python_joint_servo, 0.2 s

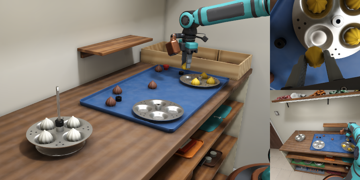R joints 1 -3 109 0 74 -65, 614 -7 84, 1 0 -100, -90 43 0, 33. Camera -189 1239 492, 63 -69 -35, -73 -69 3
arm.servo_j([0.013, -0.059, 1.908, 0.002, 1.284, -1.135])
arm.gripper.move(0.033)

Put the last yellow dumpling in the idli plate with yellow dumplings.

arm.servo_j([0.027, -0.087, 1.954, -0.006, 1.272, -1.059])
arm.gripper.move(0.032)
